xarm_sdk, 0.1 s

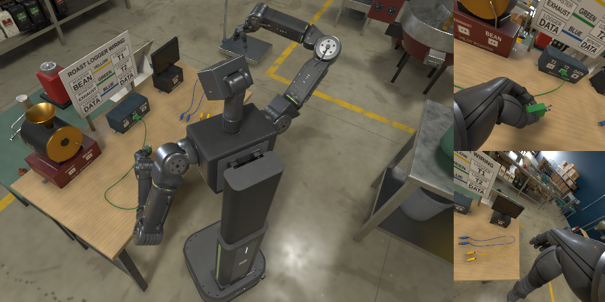R 487 -294 1361, 0 0 -100, 100 0 0, 81, tips 13 -10 103, 18 89 104, 3 89 105, -11 90 102, -24 88 86. L 428 225 946, 53 -69 -49, -64 -70 30, 8, tips 12 -29 105, 20 -49 105, 5 -49 106, -9 -36 47, -18 -35 43. Base. Camera -504 370 2096, 52 -34 -79, -49 -87 5
right.set_servo_cartesian([486.7, -294.2, 1360.7, -180.0, 0.0, 89.9])
right.set_gripper_position(850)
right.move_thumb(12.5, -10.3, 103.3)
right.move_index(17.8, 89.0, 104.3)
right.move_middle(3.3, 89.5, 105.3)
right.move_ring(-10.6, 89.9, 102.2)
right.move_little(-23.7, 87.8, 85.8)
left.set_servo_cartesian([428.1, 224.5, 946.4, 148.5, -54.8, -15.9])
left.set_gripper_position(80)
left.move_thumb(12.1, -29.2, 105.1)
left.move_index(20.1, -49.5, 105.2)
left.move_middle(5.1, -49.4, 105.6)
left.move_ring(-8.9, -35.9, 46.9)
left.move_little(-18.3, -34.7, 43.1)
base.move(0.0, 0.0, 0.0)

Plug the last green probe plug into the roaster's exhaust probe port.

right.set_servo_cartesian([486.7, -294.3, 1360.7, -180.0, 0.0, 89.8])
left.set_servo_cartesian([430.8, 267.7, 946.2, 131.6, -53.5, 5.4])
left.set_gripper_position(0)
left.move_thumb(15.1, -51.2, 96.3)
left.move_index(18.3, -40.0, 101.5)
left.move_middle(4.5, -38.9, 100.6)
left.move_ring(-9.1, -36.2, 46.5)
left.move_little(-17.7, -34.0, 43.8)
